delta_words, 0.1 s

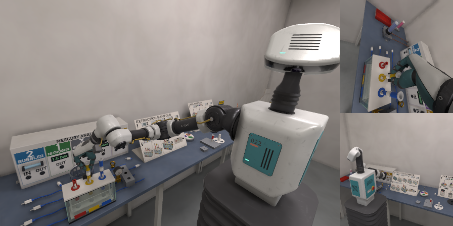R -322 458 558, -1 99 16, -99 1 -13, 7, tips 15 34 125, 24 55 126, 6 58 125, -10 43 56, -22 42 51. Base. Camera 685, 2 33 95, 100 -7 0

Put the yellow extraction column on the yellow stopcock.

R down 2 tipaway 0 close 7t501509497i499495498m500496498r500499500l501499500 B500500500
